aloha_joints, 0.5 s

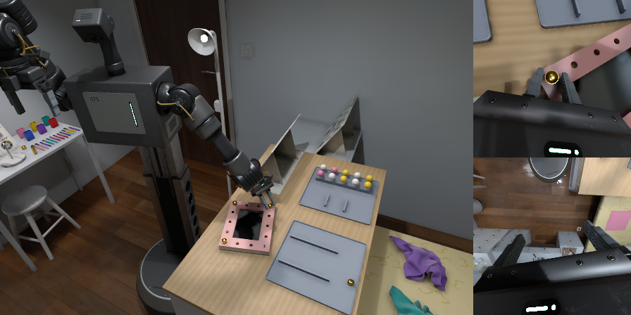R joints 164 4 -121 98 -52 69 -173, 383 -51 742, 0 0 -100, 0 100 0, 110. L joints 13 39 -148 88 -73 -105 93, -34 560 47, 41 49 -77, 77 -63 0, 33. Torso joints 915. Base. Camera 1014 683 1100, -78 -20 -59, -21 98 -6
[0.221, 0.688, -2.575, 1.532, -1.282, -1.835, 1.625, 0.30, 2.855, 0.074, -2.109, 1.710, -0.911, 1.210, -3.011, 1.00, 0.915, 0.000, 0.000, 0.000]

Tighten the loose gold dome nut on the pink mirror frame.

[0.363, 0.713, -2.547, 1.677, -1.225, -1.531, 1.777, 0.30, 2.855, 0.074, -2.109, 1.711, -0.911, 1.209, -3.010, 1.00, 0.915, 0.000, 0.000, 0.000]
